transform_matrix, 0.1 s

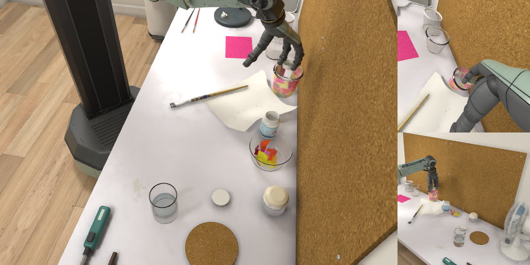R 672 351 150, 0 -21 -98, 16 97 -20, 115, tips 17 -37 136, 27 102 149, 3 152 145, -16 124 145. Camera 1231 -294 786, -53 36 -77, 55 83 1
matrix: -0.987 0.160 0.004 0.672 0.156 0.966 -0.206 0.351 -0.037 -0.203 -0.979 0.150; gripper: 0.115; thumb: 0.017 -0.037 0.136; index: 0.027 0.102 0.149; middle: 0.003 0.152 0.145; ring: -0.016 0.124 0.145

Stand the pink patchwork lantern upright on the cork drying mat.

matrix: -0.990 0.138 0.015 0.671 0.132 0.969 -0.208 0.362 -0.043 -0.204 -0.978 0.151; thumb: 0.018 -0.037 0.137; index: 0.025 0.110 0.149; middle: 0.004 0.145 0.148; ring: -0.015 0.123 0.145
